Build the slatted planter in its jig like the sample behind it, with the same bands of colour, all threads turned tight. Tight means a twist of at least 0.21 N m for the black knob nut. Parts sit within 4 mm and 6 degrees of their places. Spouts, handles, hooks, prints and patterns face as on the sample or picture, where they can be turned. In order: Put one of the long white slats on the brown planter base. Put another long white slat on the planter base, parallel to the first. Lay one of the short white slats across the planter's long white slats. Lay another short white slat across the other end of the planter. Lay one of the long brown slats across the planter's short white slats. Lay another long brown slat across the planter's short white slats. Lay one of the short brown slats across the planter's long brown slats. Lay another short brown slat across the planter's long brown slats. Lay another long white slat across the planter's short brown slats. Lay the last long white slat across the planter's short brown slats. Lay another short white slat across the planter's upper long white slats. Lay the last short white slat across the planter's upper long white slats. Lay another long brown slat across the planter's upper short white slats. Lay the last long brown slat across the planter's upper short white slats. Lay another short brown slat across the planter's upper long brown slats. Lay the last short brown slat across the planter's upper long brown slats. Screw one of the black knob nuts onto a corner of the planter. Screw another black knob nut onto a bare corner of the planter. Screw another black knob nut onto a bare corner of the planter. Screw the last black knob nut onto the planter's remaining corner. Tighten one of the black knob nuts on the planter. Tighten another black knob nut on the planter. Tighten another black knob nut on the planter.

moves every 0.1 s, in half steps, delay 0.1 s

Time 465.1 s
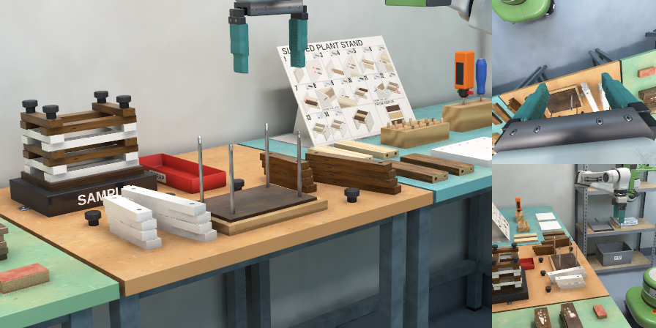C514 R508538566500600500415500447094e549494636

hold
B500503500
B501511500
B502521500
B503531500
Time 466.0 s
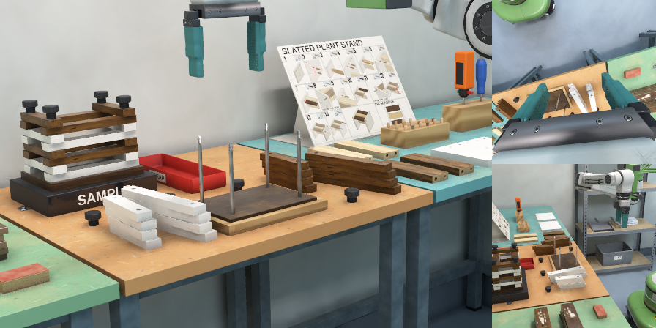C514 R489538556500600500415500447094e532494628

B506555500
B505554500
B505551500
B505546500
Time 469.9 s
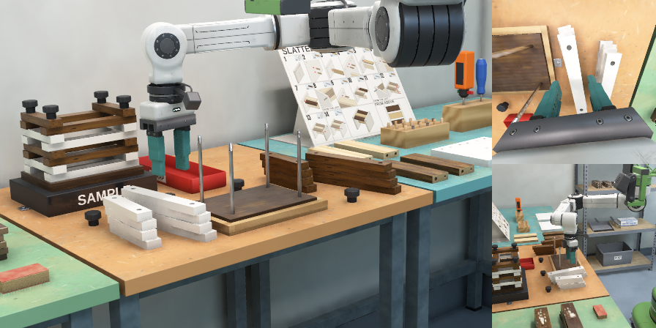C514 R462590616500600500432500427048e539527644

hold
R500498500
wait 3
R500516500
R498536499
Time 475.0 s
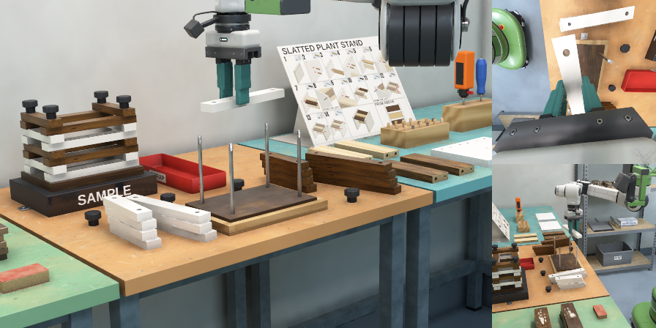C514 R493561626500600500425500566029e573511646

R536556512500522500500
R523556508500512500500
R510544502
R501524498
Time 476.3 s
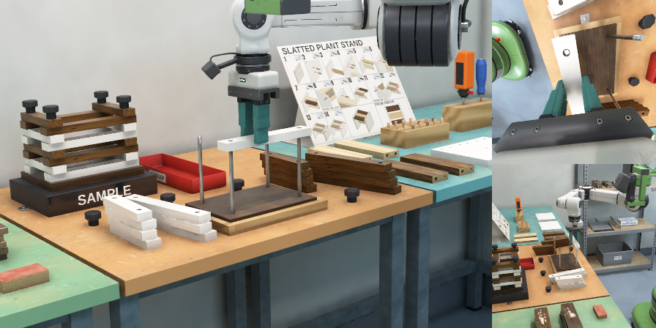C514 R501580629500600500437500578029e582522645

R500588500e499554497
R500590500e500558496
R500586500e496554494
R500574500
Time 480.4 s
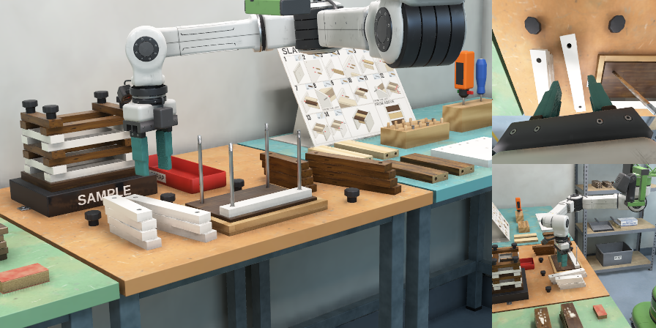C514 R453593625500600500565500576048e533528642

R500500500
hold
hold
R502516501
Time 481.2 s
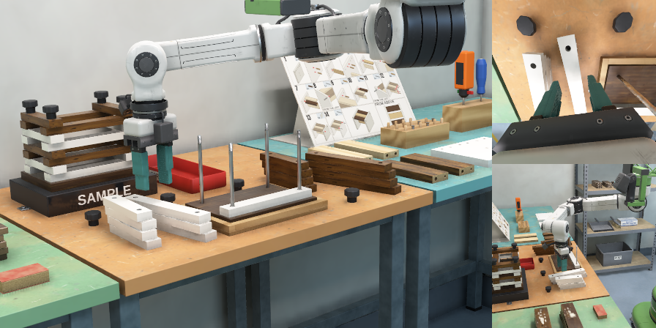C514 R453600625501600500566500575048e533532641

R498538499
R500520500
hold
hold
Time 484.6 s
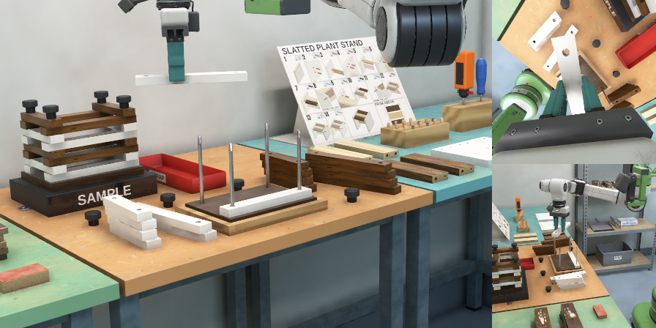C514 R467550635500600500485500599029e547506644

R548532535501460498500
R544538534499460497500
R541544530498462499500
R541550530500464500500
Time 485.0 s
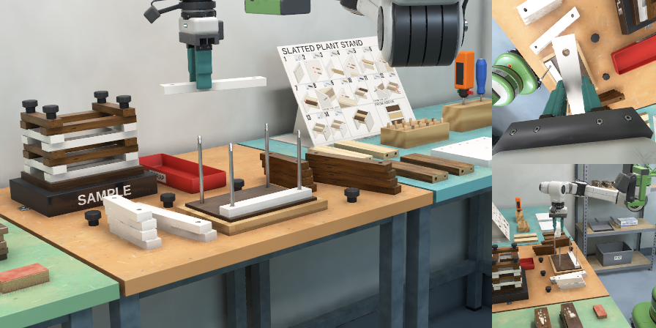C514 R477556642500600500458500591029e558511646

R538562527500470500500
R531570523500478500500
R518562513500488500500
R507546503
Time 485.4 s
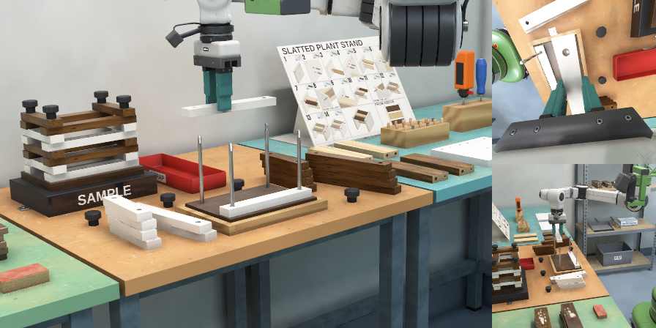C514 R485568648500600499439500579029e567519647

R501524498
hold
hold
hold
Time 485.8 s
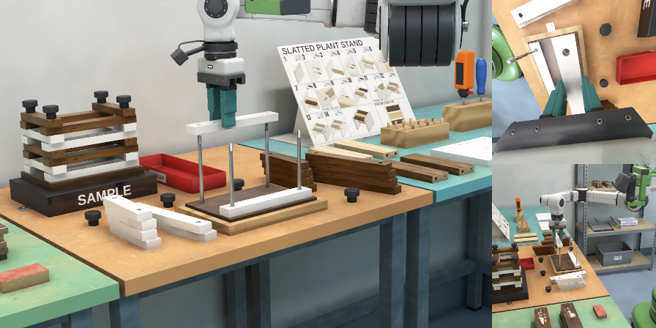C514 R485575648500600500438500578029e568522647

R500506500
R500518500
R500528500
R500536500
R500556500
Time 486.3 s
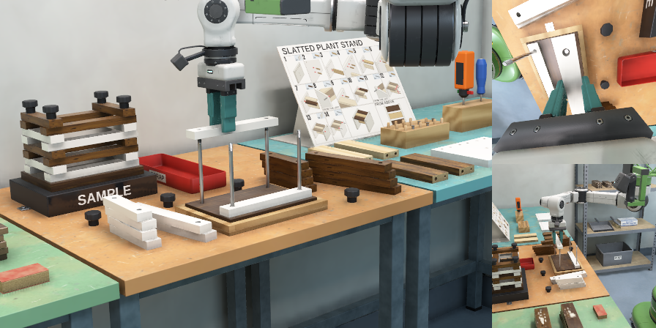C514 R485578648500600500438500578029e568524647

R500576500
R500588500
R500590500
R500586500e499552493
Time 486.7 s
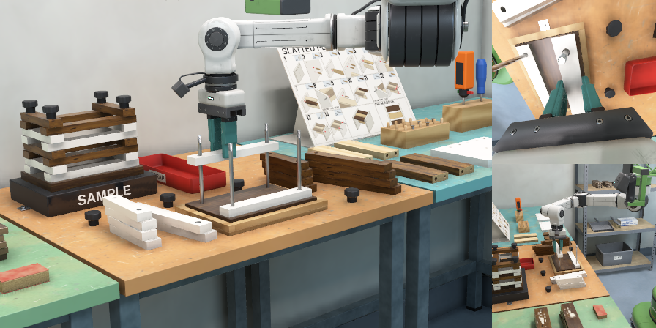C514 R485593649500600500438500578029e568531646

R500576500e497550492
R500556500
R501534498502498501519
R501514498
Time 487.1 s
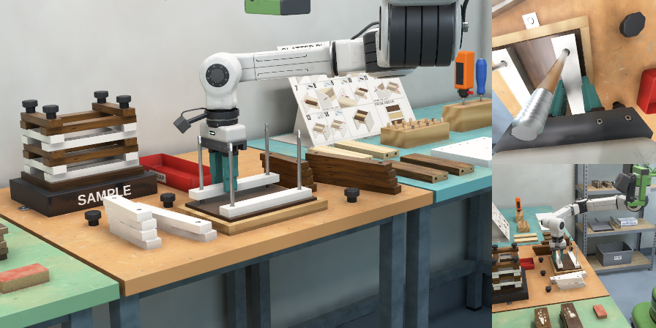C514 R485609649500600500438500578029e567541645

R502504501500500500500
hold
hold
hold
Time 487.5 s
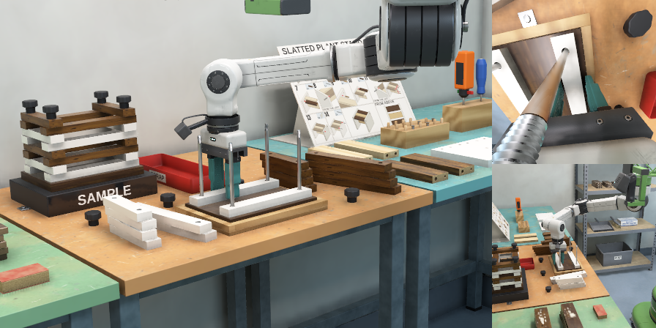C514 R485611649500600500438500578045e567542645

hold
hold
R500480500
R500456500
R500426500
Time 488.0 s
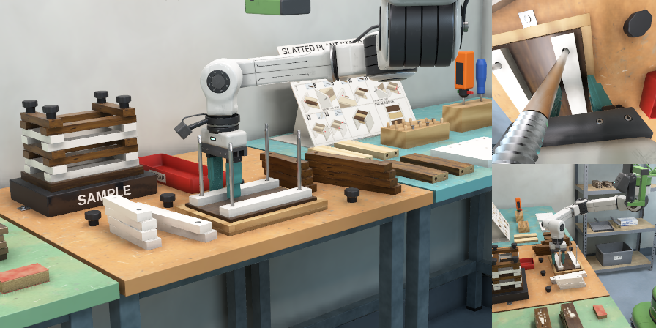C514 R485610649500600500438500578048e567541645

R499408497500498500500
R497404497500488500500
R494410493500476500500
R489422490500466500500
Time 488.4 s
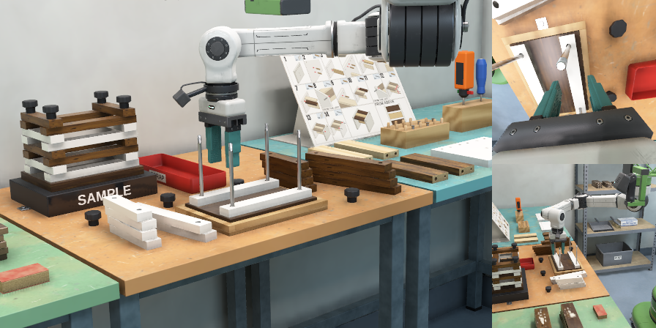C514 R485592648500600500435500576048e568532646

R485434484501462498500
R476444476500462500500
R470450470500462500500
R463460465500462500500
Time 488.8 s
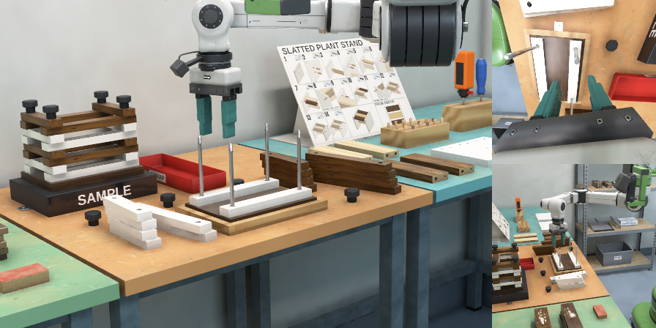C514 R482578645500600500418500557048e564523647

R459472459498462499500
R457484456500462500500
R453492454500462500500
R453500454500462500500e443510494
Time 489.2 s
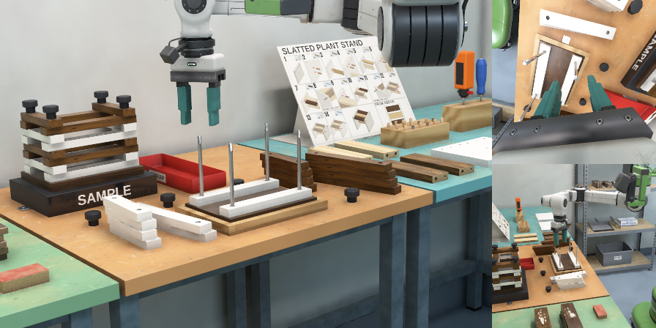C514 R474572637500600500405500532048e556519647

R453508454500462500500e445510490
R455516455500462500500e447510491
R455520455500462500500
R456518457500462500500
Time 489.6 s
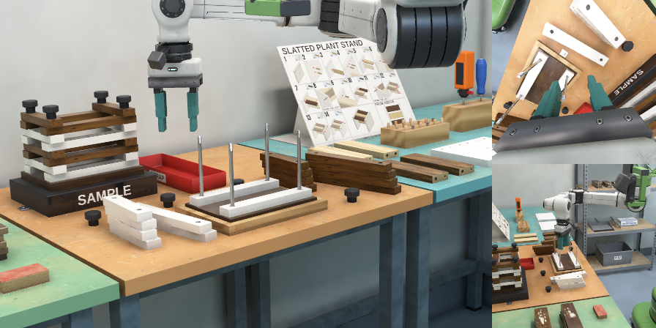C514 R464574628500600500400500505048e544521645

R458528458500462500500
R457528460500462500500
R459532459500462500500
R461536460499462502500
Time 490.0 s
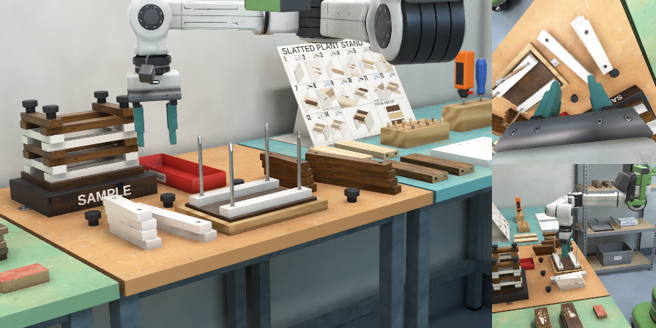C514 R455578619501600500403501478048e533523642

R463538461499462502500
R463542465500464500500
R467544467500466500500
R476542476500476500500
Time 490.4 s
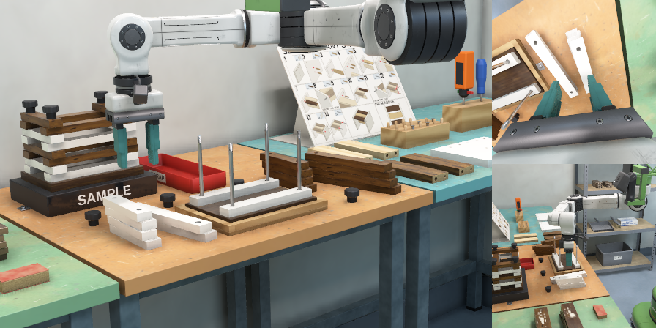C514 R447586611500600500412500452048e524527638

R487536485502488501500
R494522495501496503500
hold
hold
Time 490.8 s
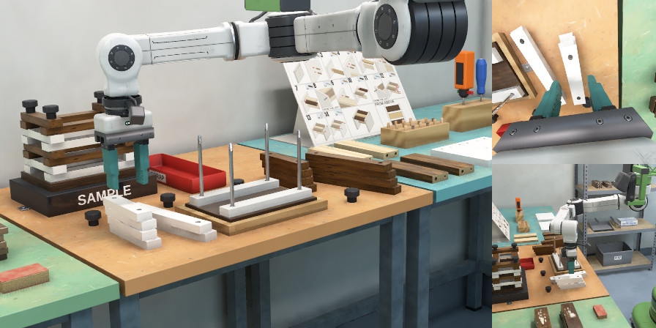C514 R443594607500600500418500442048e520531636

hold
R500510500
R500526500
R501540498
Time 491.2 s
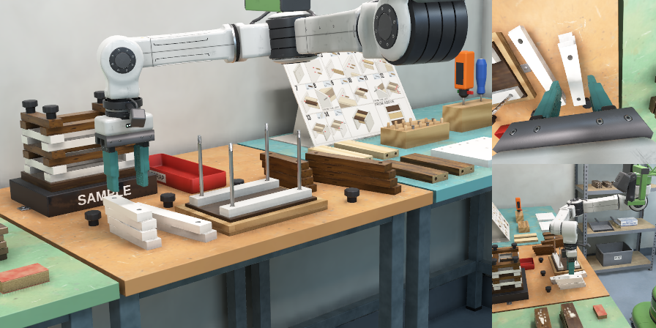C514 R443596608500600500418500442048e521531636

R500544500
R500538500
R500528500
R501514498
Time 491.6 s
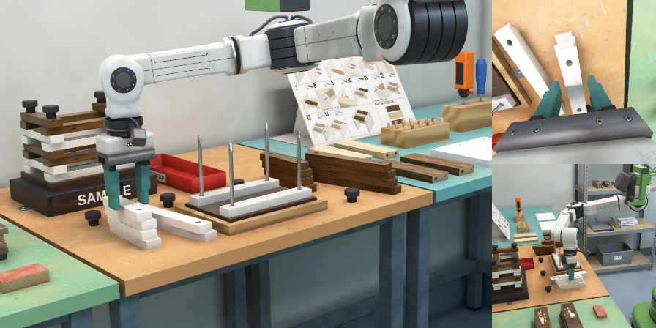C514 R443604608500600500418500442048e520536635

hold
R500500500
R500500500500500500460
R500500500500500500460
R500498500500500500460
hold
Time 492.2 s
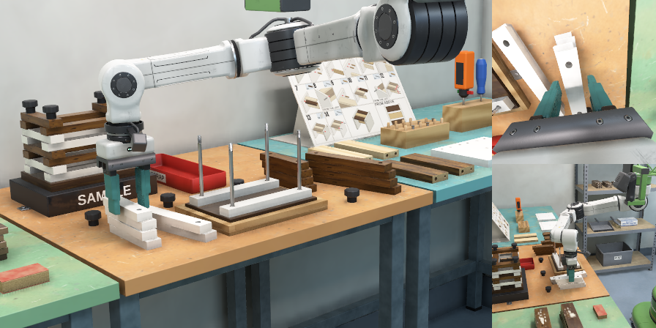C514 R443605607500600500418500442048e520537635

hold
R500500500500500500460
R500500500500500500467
hold
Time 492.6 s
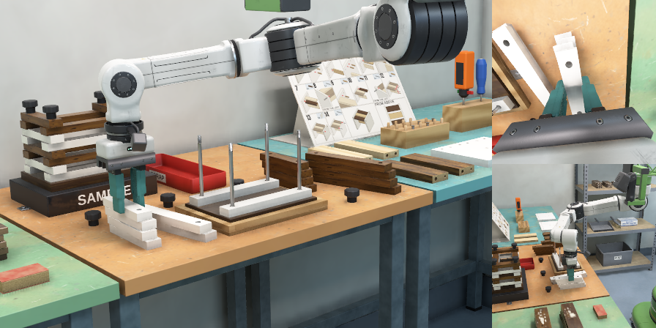C514 R443605608500600500418500442029e520537635

hold
hold
hold
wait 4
R502480501
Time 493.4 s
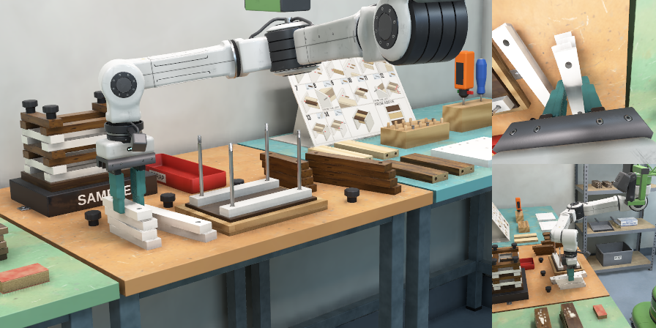C514 R443605608499600500418500442029e520536635

R504458502
R510428507
R520412514
R536406523500498500500
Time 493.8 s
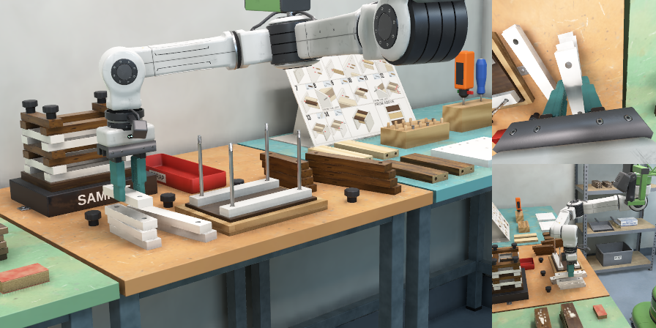C514 R444597608499600500418500442029e521532636

R552412531
R567424542e568464529
R575436548499498497500e578472527
R582450551e585480526
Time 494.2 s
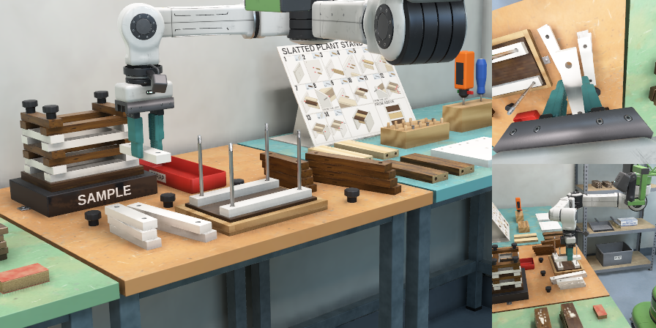C514 R454579615499600500419500442029e532522642

R586458553500498500500
R589472556
R590478557500498500500
R592482558
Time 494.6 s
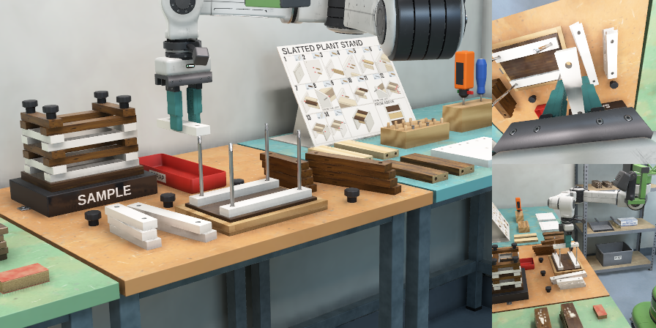C514 R471571626499600500420499440029e551519646

R592488558501498498500
R592492558
R592496558
R592502558500498500500
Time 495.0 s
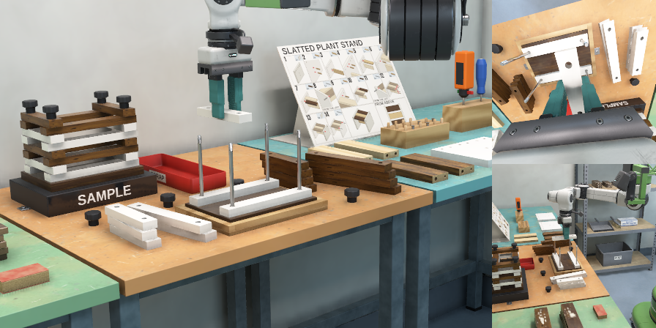C514 R490568638500600500420500439029e572517647

R591508560e591512480
R589512556e585520478
R582516551e574520477
R553524533e545514483
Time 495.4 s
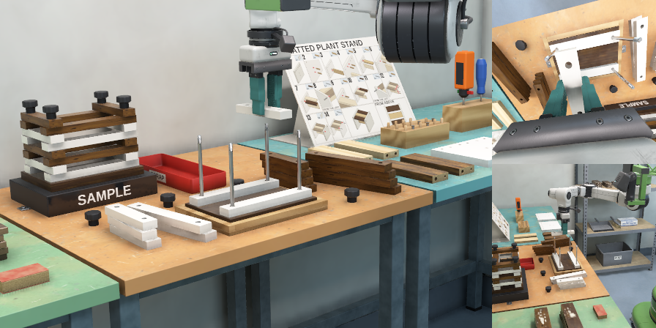C514 R509570650499600500421500439029e592520643

R526532516
R505520504
hold
R498500499
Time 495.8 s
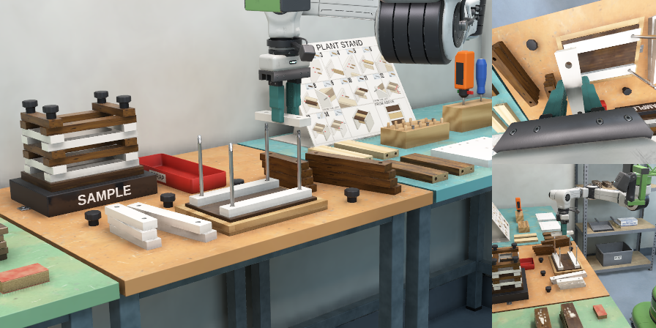C514 R517575654500600500421500439029e598523640

hold
R500500500500498500500
hold
hold
R501506498
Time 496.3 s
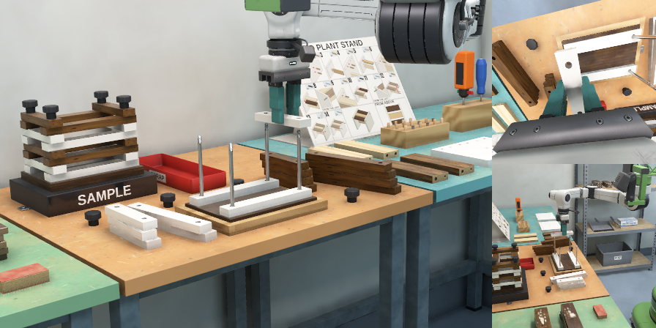C514 R517575654500600500422500438029e598523640

R501516498
R500524500
R500530500
R500548500
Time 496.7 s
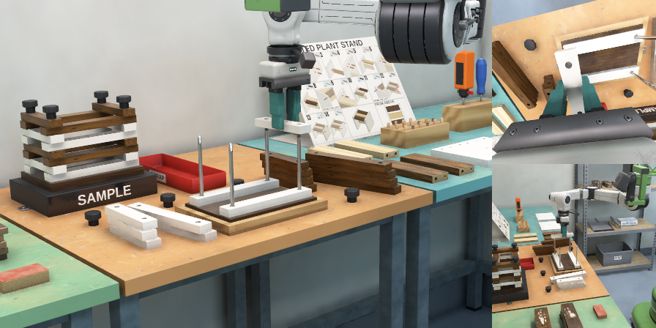C514 R517579654500600500422500438029e598524640

R501566498
R500580500
R500582500
R500578500
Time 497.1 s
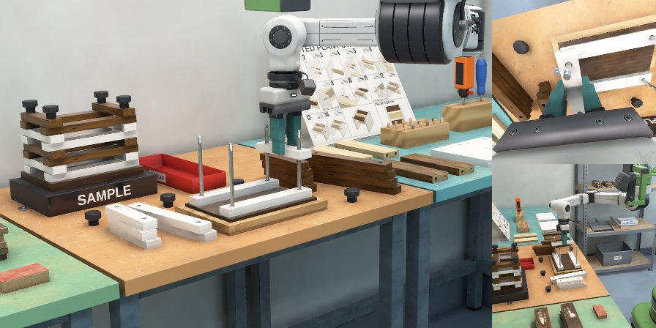C514 R517593654500600500422500438029e598531640

R501568498
R501550498e501532494
R500530500500500500519e500524496
R500514500
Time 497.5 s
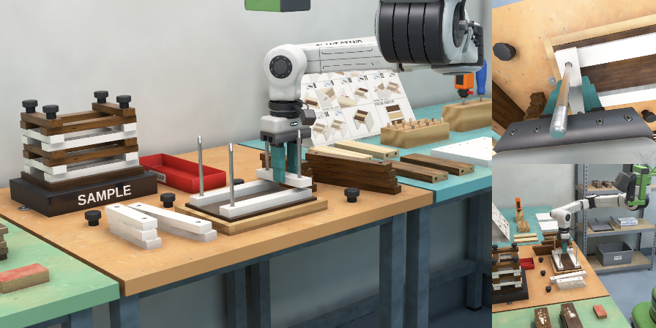C514 R517606654500600500422500438029e598539639

hold
hold
R500500500500500500500
hold
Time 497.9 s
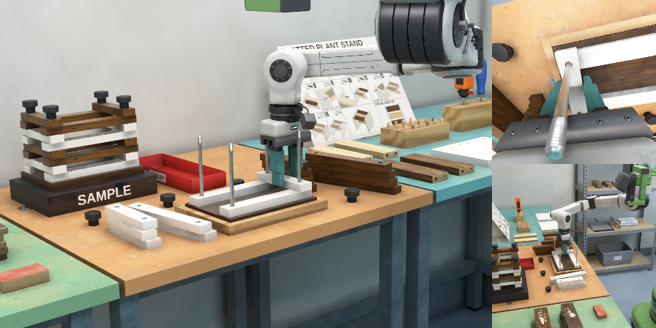C514 R517607654500600500422500438039e598540638

hold
hold
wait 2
R500478500
R499456497
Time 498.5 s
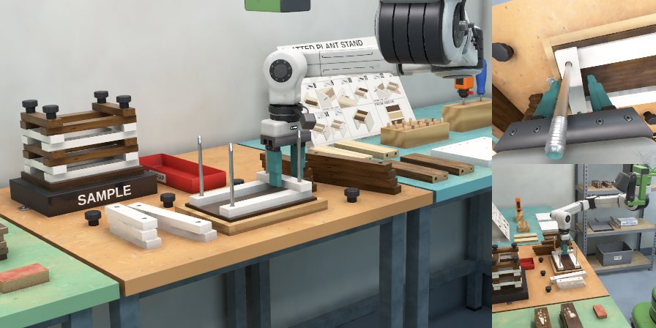C514 R517607654500600500422500438048e598540638

R489436490
R473430483
R445446466
R422472449
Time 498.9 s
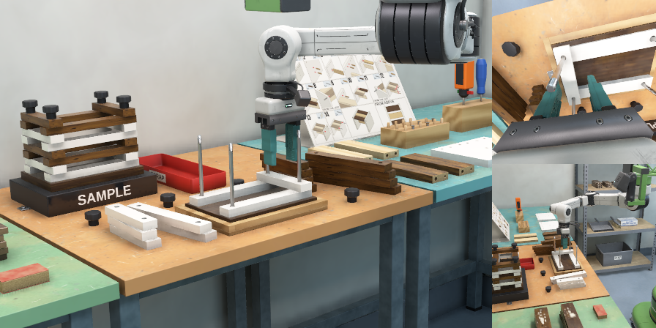C514 R513594652500600501422500438048e596534640

R410490438e412506523
R408496437
R408498437
R408500437
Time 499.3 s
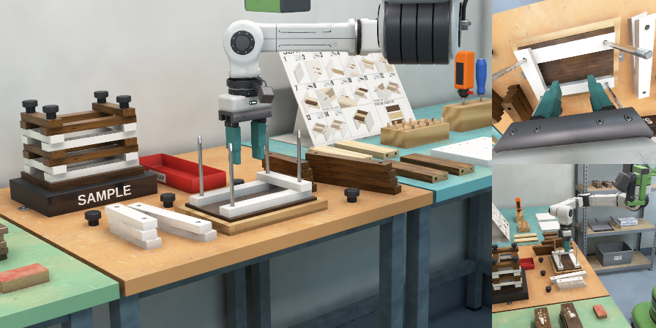C514 R494592640500600501422500438048e579533645

R409502440
R409504440
R410506438e396508492
R408506437e397510485
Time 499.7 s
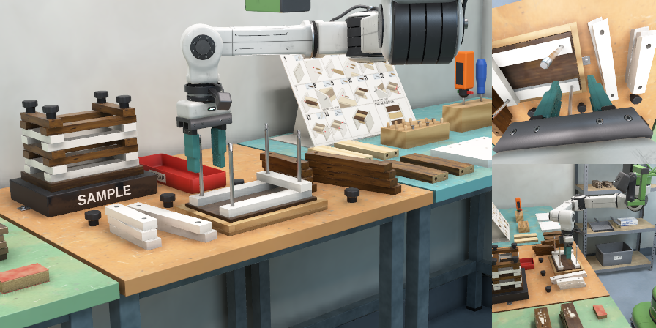C514 R475592627500600501421500438048e558533646

R409508440e397510479
R409508440500500500500e400508473
R412512442
R418516444
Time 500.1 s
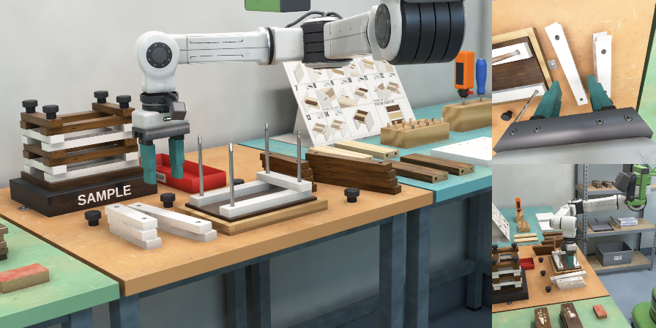C514 R456594614500600500422501438048e537535642

R440520459
R462518473
R484510488
R494504495
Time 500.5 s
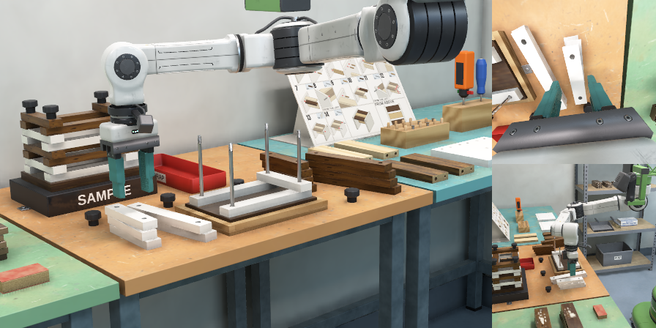C514 R445598607500600500421500438048e522536636

R500500500
hold
hold
hold
R500512500
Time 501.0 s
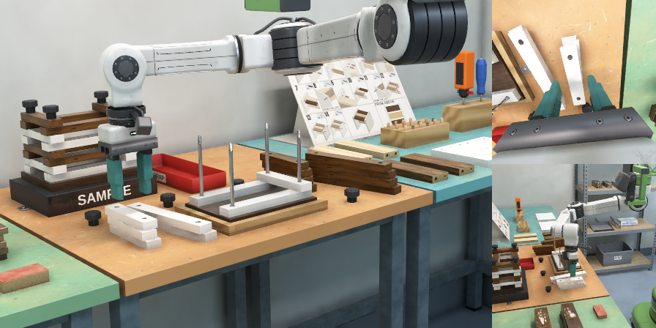C514 R445598607500600500422500438048e522537636

R500526500
R500540500
R501544498
R501540498
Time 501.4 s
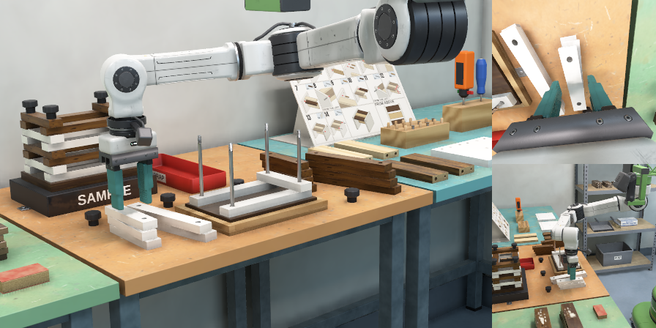C514 R445604607500600500421500438048e522539635

R500528500
R500514500
hold
hold
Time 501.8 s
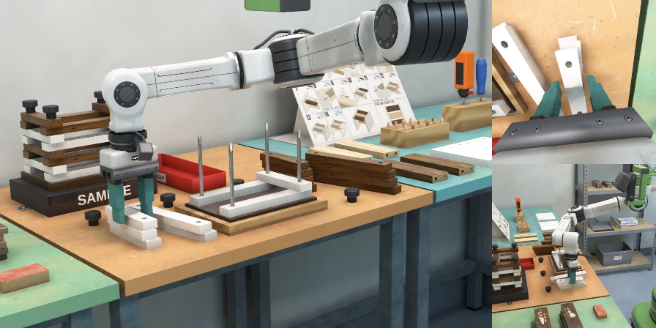C514 R444609607500600500422500438048e522542635

R500500500500500500460
R502500501500500500460
R502500501500500500460
R500498500
R501498498500500500460
R501498498500500500462
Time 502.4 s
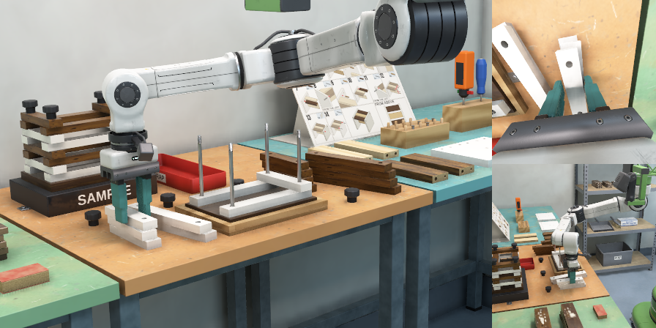C514 R445609607500600500421500438033e522542635

hold
hold
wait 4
R504480502
R510460507
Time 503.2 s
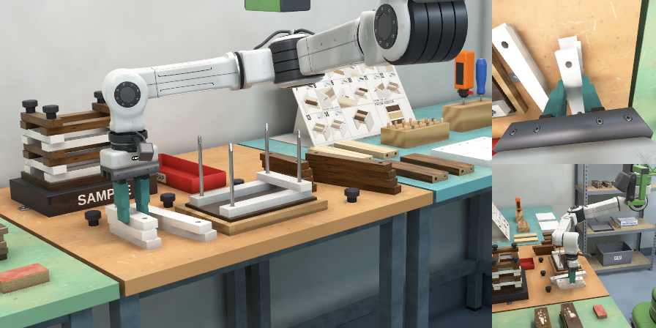C514 R445609607500600500421500438029e522542635

R529440518
R549430527e555474530
R564422534e566470533
R568424538
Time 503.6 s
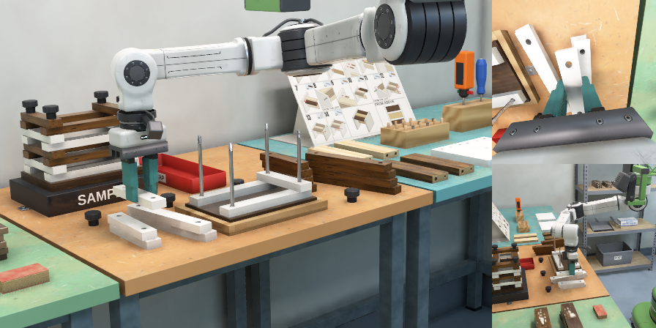C514 R450598610500600500421500438029e528537639

R572426540
R574428541
R574430541
R576436542
